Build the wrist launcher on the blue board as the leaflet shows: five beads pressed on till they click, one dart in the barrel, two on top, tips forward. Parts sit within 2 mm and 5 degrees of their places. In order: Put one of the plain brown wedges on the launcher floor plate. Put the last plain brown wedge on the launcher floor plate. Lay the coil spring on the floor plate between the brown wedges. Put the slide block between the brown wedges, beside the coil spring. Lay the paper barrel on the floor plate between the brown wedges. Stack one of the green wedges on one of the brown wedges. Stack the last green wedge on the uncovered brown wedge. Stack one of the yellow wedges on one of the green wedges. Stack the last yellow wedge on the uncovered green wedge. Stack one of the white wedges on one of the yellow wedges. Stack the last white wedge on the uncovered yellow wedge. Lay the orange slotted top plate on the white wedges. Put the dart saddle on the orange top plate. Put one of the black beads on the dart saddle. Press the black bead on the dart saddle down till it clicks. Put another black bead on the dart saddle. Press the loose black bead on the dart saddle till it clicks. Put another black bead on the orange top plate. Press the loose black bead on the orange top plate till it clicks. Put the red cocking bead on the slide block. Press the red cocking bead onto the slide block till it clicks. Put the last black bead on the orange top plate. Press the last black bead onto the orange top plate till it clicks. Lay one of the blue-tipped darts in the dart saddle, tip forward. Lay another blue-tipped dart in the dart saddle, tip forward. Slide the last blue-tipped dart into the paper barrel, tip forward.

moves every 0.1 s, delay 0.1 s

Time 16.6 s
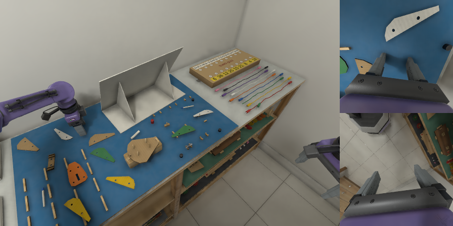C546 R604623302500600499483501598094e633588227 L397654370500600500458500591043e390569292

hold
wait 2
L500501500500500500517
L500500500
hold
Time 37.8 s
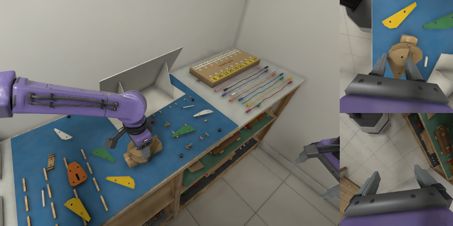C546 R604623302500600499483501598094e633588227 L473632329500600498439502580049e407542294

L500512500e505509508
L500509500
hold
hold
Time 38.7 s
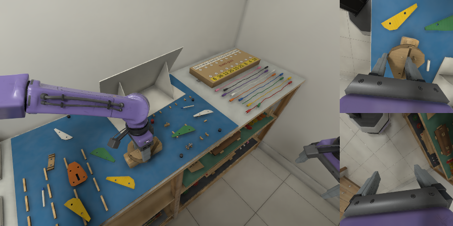C546 R604623302500600499483501598094e633588227 L473636329498600494439504579049e408544296

L500512500
L500512500
L500507500500500500510
L500502500500500500507
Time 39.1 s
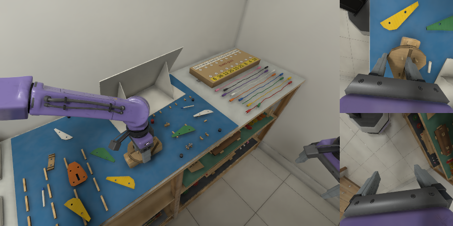C546 R604623302500600499483501598094e633588227 L473639329498600494439504579051e409545297

hold
hold
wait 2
L502485501
L507471503
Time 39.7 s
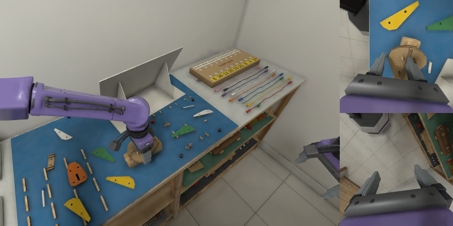C546 R604623302500600499483501598094e633588227 L474638329498600494439504579056e409545297

L523468509e516488501
L540477515501501500465e532494510
L554490519502501500500e546502518
L560497522502500499500e552506518
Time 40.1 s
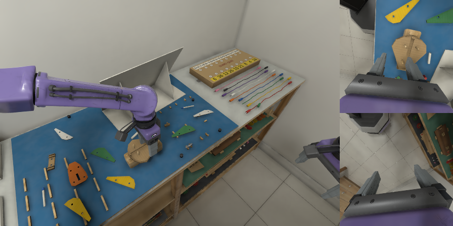C546 R604623302500600500483501598094e633588227 L484630333498600495440503580023e418542299

L561500522503500499500e554509516
L561502521503500498500e554512514
L560506521503500498500e554517512
L557513520503500498500e553522510
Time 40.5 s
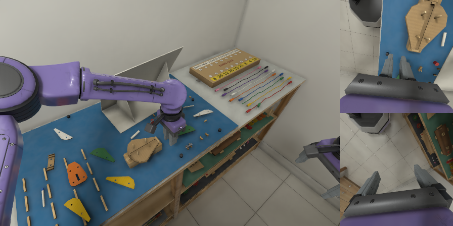C546 R604623302500600500483501598094e633588227 L504631341499600497440502580021e436546304

L547525517503500499500e546527508
L534532512
L519527507
hold
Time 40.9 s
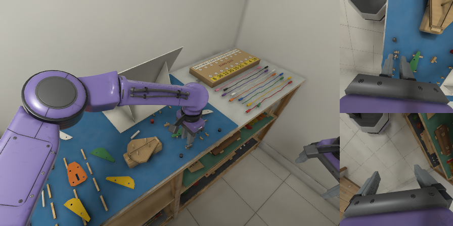C546 R604623302500600499483501598094e633588227 L517639345499600499440500580021e449554307

hold
hold
L499501500
hold
